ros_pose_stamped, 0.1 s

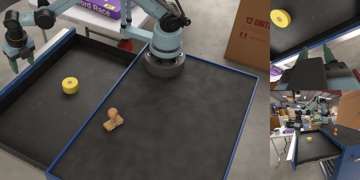R 292 -441 144, -3 -17 -98, 96 -28 2, 54. Camera 831 297 894, -61 -31 -73, -46 89 1
pose: {position: {x: 0.2924, y: -0.4411, z: 0.1441}, orientation: {x: 0.799, y: 0.595, z: -0.063, w: 0.060}}
gripper: {position: 0.0538}

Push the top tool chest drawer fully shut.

pose: {position: {x: 0.2865, y: -0.5003, z: 0.1301}, orientation: {x: 0.743, y: 0.662, z: -0.071, w: 0.069}}
